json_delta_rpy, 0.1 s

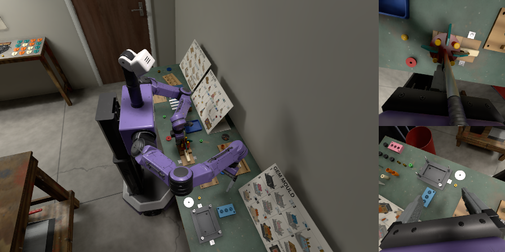R 433 -408 205, -40 -40 -83, -70 72 0, 94. L 258 -63 118, 0 0 -100, 15 -99 0, 4. Base. Camera 177 -778 1171, 13 62 -78, 99 -16 4

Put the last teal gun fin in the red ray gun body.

{"left": {"position": {"x": 0.0, "y": 0.0, "z": -1.5}, "grip": 0.00}}
